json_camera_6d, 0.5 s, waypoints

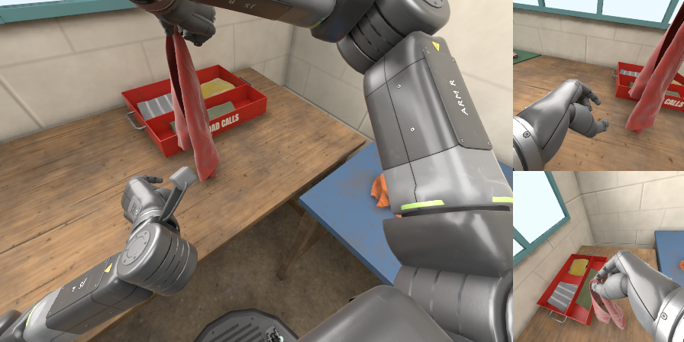R -144 -249 370, -52 0 85, 76 -46 46, 0, tips 14 40 124, 16 54 126, 7 45 63, -10 43 56, -22 42 51. L -192 32 462, 9 -11 99, 91 41 -4, 21, tips 15 -22 124, 15 -72 125, 6 -44 74, -10 -41 66, -22 -39 59. Base. Head -28 44. Camera 1300, 5 -64 -76
{"right": {"position": [-0.144, -0.249, 0.370], "rotation": [-0.394, -0.886, -0.245, 0.757, -0.464, 0.461], "gripper": 0.000, "thumb": [0.014, 0.040, 0.124], "index": [0.016, 0.054, 0.126], "middle": [0.007, 0.045, 0.063], "ring": [-0.010, 0.043, 0.056], "little": [-0.022, 0.042, 0.051]}, "left": {"position": [-0.192, 0.032, 0.462], "rotation": [0.402, -0.904, -0.143, 0.911, 0.411, -0.039], "gripper": 0.021, "thumb": [0.015, -0.022, 0.124], "index": [0.015, -0.072, 0.125], "middle": [0.006, -0.044, 0.074], "ring": [-0.010, -0.041, 0.066], "little": [-0.022, -0.039, 0.059]}, "base": [0.000, 0.000, 0.000], "head": [-0.488, 0.768]}

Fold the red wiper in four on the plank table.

{"right": {"position": [-0.144, -0.249, 0.370], "rotation": [-0.393, -0.886, -0.244, 0.757, -0.463, 0.461], "gripper": 0.000, "thumb": [0.017, 0.061, 0.115], "index": [0.020, 0.034, 0.116], "middle": [0.007, 0.045, 0.063], "ring": [-0.011, 0.044, 0.055], "little": [-0.021, 0.041, 0.052]}, "left": {"position": [-0.192, 0.032, 0.462], "rotation": [0.403, -0.904, -0.143, 0.911, 0.412, -0.039], "gripper": 0.021, "thumb": [0.015, -0.022, 0.124], "index": [0.015, -0.072, 0.125], "middle": [0.006, -0.044, 0.074], "ring": [-0.009, -0.041, 0.066], "little": [-0.022, -0.039, 0.060]}, "base": [0.000, 0.000, 0.000], "head": [-0.488, 0.768]}
